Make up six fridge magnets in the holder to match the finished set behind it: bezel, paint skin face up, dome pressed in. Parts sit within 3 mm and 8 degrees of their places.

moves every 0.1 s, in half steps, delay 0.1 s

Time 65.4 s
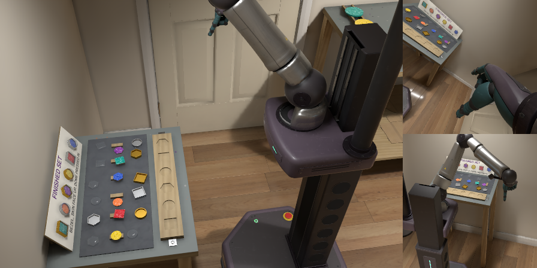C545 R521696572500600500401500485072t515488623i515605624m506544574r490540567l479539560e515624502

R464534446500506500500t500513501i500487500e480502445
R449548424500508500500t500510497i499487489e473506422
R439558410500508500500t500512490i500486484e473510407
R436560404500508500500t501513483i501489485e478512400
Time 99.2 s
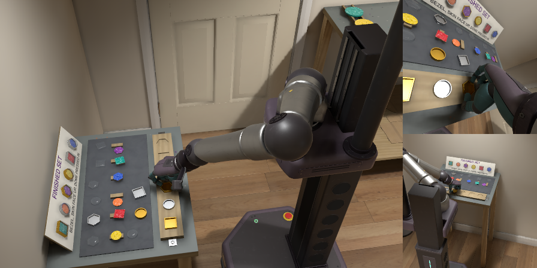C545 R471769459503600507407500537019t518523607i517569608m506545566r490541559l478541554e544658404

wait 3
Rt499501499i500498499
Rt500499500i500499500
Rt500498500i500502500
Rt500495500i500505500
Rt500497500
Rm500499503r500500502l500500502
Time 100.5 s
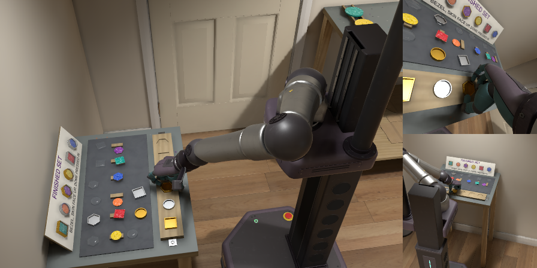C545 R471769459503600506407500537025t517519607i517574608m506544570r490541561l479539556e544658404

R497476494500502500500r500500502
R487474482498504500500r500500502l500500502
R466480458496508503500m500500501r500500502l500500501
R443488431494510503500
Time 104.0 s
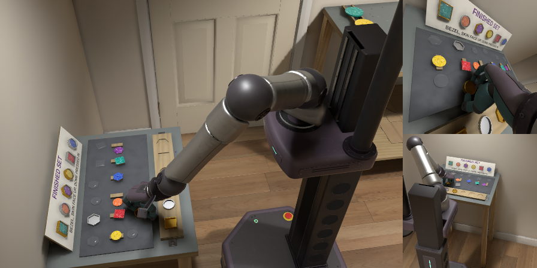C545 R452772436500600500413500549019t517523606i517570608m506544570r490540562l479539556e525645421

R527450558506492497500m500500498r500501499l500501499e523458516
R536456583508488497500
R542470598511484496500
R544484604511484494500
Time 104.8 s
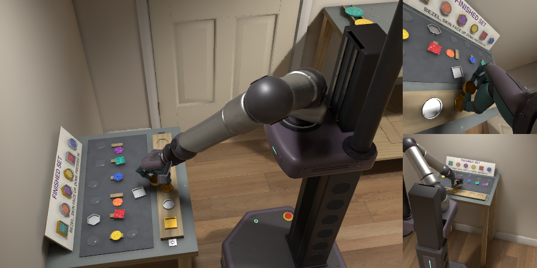C545 R463762462504599511407500537019t517523606i517570608m506544567r490541560l478541554e536645414

R529504568508490499500
R521508547506492499500
R511510524
R506508513
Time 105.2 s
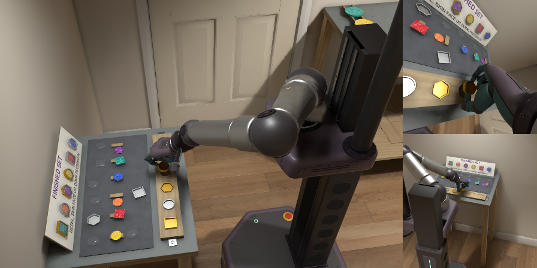C545 R469763475505599516405500530019t517523606i517570608m506544567r490541560l478541554e538659406

hold
R503502504
hold
R500500502
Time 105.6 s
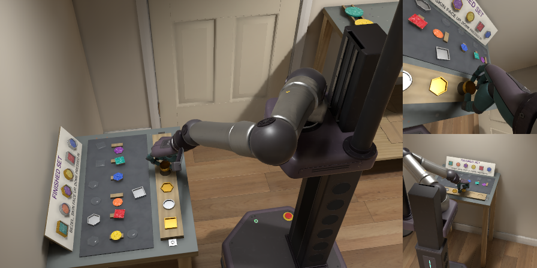C545 R469764477505598517404500530019t517523606i517570608m506544567r490541560l478541554e538663405

hold
hold
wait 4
R502510502
R502522502
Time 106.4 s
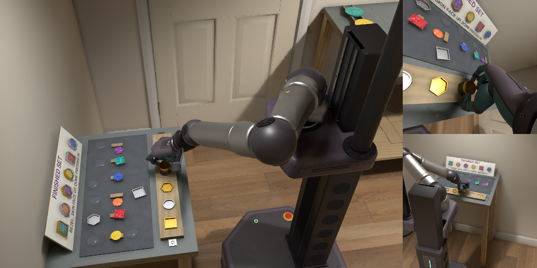C545 R469764477505598517404500530019t517523606i517570608m506544567r490541560l478541554e537663405

R502526502
R502520502
R502514502
R502510502
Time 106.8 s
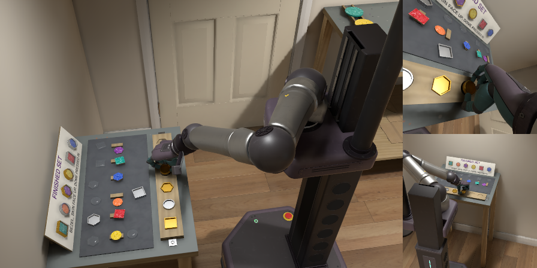C545 R469768477505598517404500530019t517523606i517570608m506544567r490541560l478541554e537667404

R500506498
R499504496
R499502496
hold
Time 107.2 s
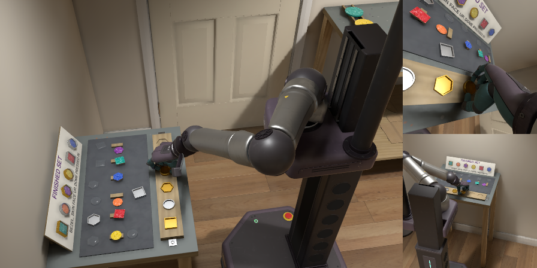C545 R469769476505598517404500530019t517523606i517570608m506544567r490541560l478541554e537669404

hold
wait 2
Rt500501500i500498499
Rt501500500i500499500
Rt500498500i500502500
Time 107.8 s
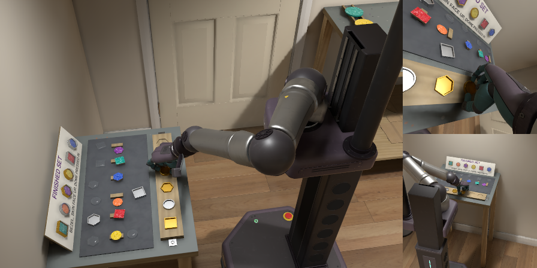C545 R469769476505598517404500530019t517523606i517570608m506544567r490541560l478541554e537669404

Rt500496500i500503500
hold
Rt500499500i500502500
R503492504
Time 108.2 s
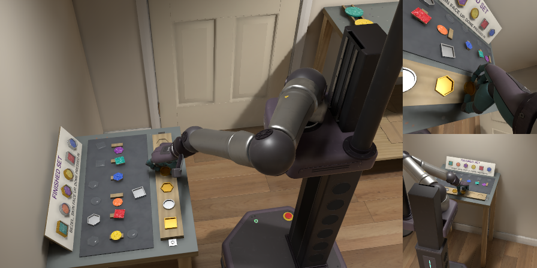C545 R469769476505598517404500530024t517520607i517573608m506544567r490541560l478541554e537669404

R503482504
R498470500498498500500m500500502r500500502l500500501
R493464493498492500500m500500505r500499504l501498503
R483466485496482499500i499500500m500500506r500499505l500499504
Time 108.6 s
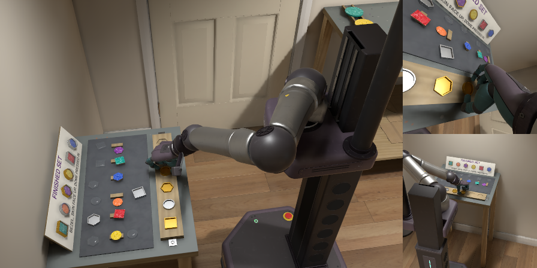C545 R469767475505599516404500529024t517520606i517574608m506544567r490541560l478541554e538666404

R475478474494470499500r500499503l501498503
R466490468490462500500m500500503r500500502l500500502
R461498463490458500500l500500502
R458498461488456500500r500500501
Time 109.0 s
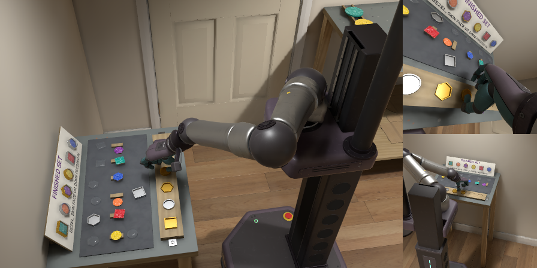C545 R466763472504599514402501518024t517520606i516574608m506544573r490540565l479539558e537665405

R460498461488456500500r500500501
R461498463488456500500
R461498463488458500500
R461500463490458500500
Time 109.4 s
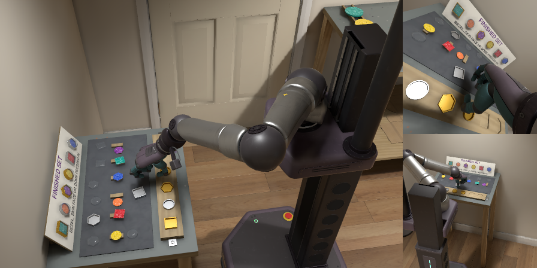C545 R457763464501600508401502488024t517520606i516574608m506544574r490540566l478539560e532669406

R463500464490460500500
R468504471492466499500
R478508480492476499500
R488510488494486501500
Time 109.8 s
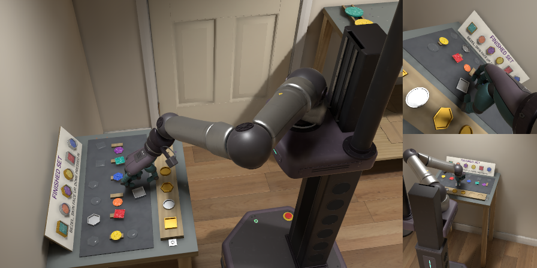C545 R450763457500600502406501465024t517520606i516574608m506544574r490540566l478539560e525670410

R495508495
R500506498
hold
R500500502500500500500
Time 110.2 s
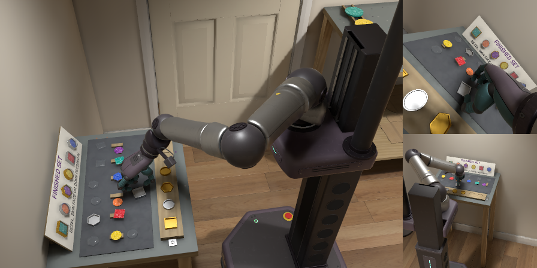C545 R449765455500600500409500459024t517520606i516574608m506544574r490540566l478539560e523672411

hold
R501498504
hold
hold
hold
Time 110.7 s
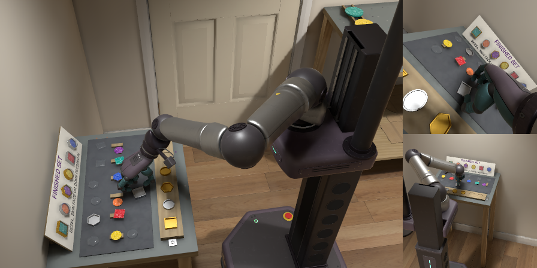C545 R449765455500600500409500459024t517520606i516574608m506544574r490540566l478539560e522672411

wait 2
R502516502
R502530502500502500500
R503536504
R502526502
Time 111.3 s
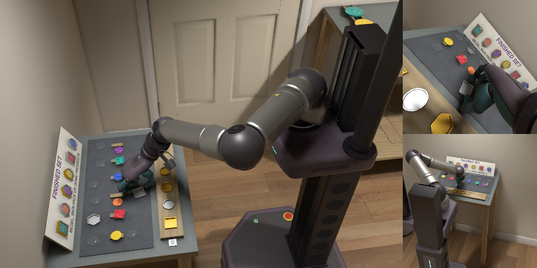C545 R449768455500600500409500459024t517520606i516574608m506544574r490540566l478539560e522673411

R502514502
hold
hold
Rt501505500i501495500
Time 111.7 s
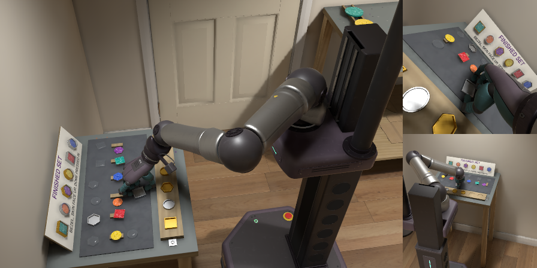C545 R449771455500600500409500460024t517520606i516574608m506544574r490540566l478539560e521676411

hold
Rt500505500i501495500
Rt499498500i500499500
Rt499500499i500497499m500500499r500500499l501500499
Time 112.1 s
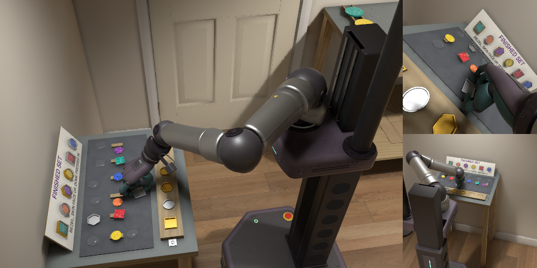C545 R449771455500600500409500460018t517523607i517570608m506544574r490540566l478539560e521676411

Rt500501499i500497498m500500497r500500497l501500497
R501498504t500503499i500496499
R500490502m500500497r500500497
R503480504m500500497r500500497l500500498
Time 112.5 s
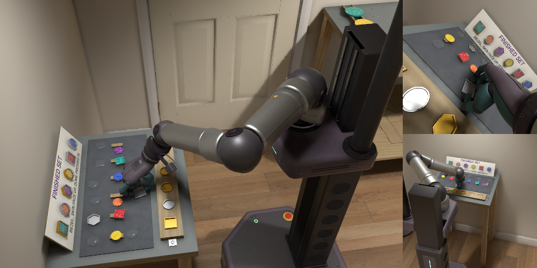C545 R449771455500600500409500460019t517523607i517569608m506544572r490540564l479539557e521676411

R509466515500504500500m500500497l500500498
R516454530500506500500i501496498m500500497r500501498l500500498
R527450556502512502500e503474504
R537456579504516501500m500500498r500501499l500501499
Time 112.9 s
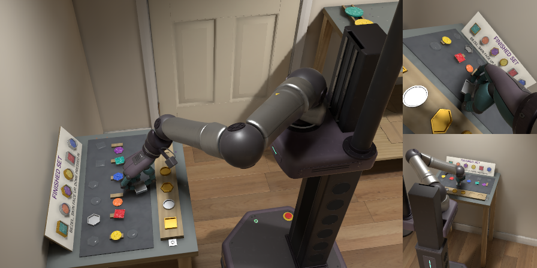C545 R450765458500600500408500462019t517523607i517569608m506544568r490540560l479540555e522672412

R543470592504520501500
R546482597504520501500r499501499l500501499
R546492597504520501500
R548498597506520501500
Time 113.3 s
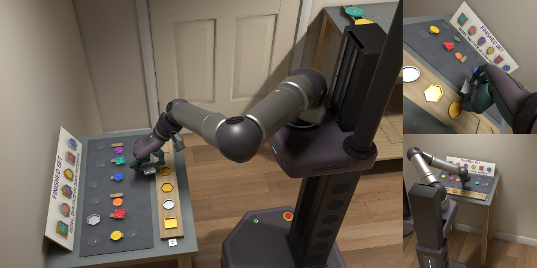C545 R457760474499600503404500472019t517523607i517569608m506544566r490541559l478541554e520669414

R545502591506520501500e470520524
R542504584504518501500e468522524
R532506565502512500500e471522520
R523508547502510500500e479516516
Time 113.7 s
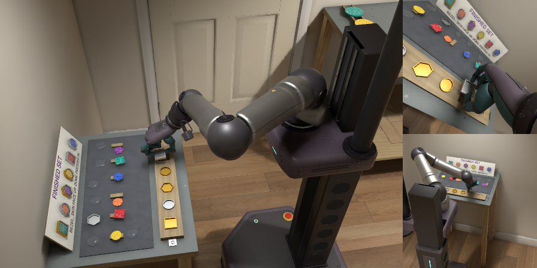C545 R464761489499600506401500484019t517523607i517569608m506544566r490541559l478541554e515671417

R513510524
R506508511
R503504504
hold
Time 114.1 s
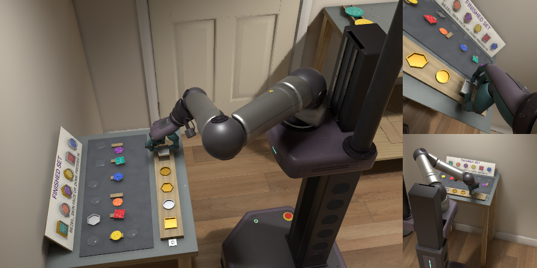C545 R466762493499600507401500487019t517523607i517569608m506544566r490541559l478541554e512674420

hold
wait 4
R500516500500502500500
R500530500500506500500
R500532498
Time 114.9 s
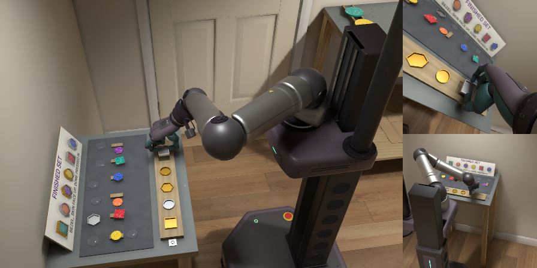C545 R466763493499600507401500487019t517523607i517569608m506544566r490541559l478541554e512674420

R502522500
R502512498
R502506498
R502506500
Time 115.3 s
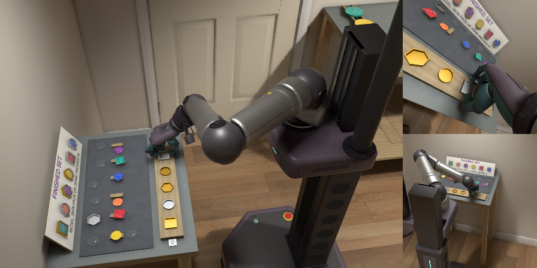C545 R466768493500600507401500489019t517523607i517569608m506544566r490541559l478541554e512677419

R502508502
hold
hold
hold
